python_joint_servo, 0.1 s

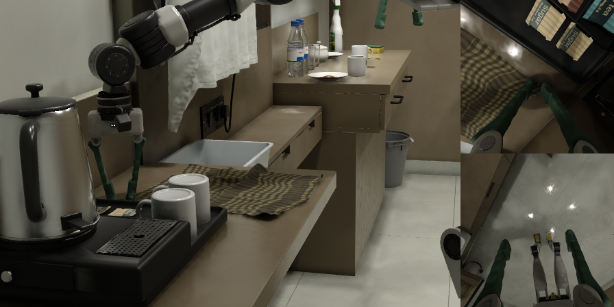R joints 160 -2 -109 94 -67 35 -172, 512 23 1010, 0 0 -100, 0 -100 0, 124. L joints -38 94 -19 30 2 62 75, 147 1000 766, 0 0 -100, 35 94 -1, 17. Torso joints 336. Camera -1189 1466 1182, 86 -45 -24, -47 -88 -3
right.servo_j([2.800, -0.042, -1.903, 1.641, -1.162, 0.604, -3.011])
right.gripper.move(0.124)
left.servo_j([-0.660, 1.648, -0.330, 0.523, 0.027, 1.077, 1.306])
left.gripper.move(0.017)
torso.move(0.336)

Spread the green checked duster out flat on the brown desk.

left.servo_j([-0.647, 1.648, -0.344, 0.527, 0.026, 1.079, 1.305])
left.gripper.move(0.010)
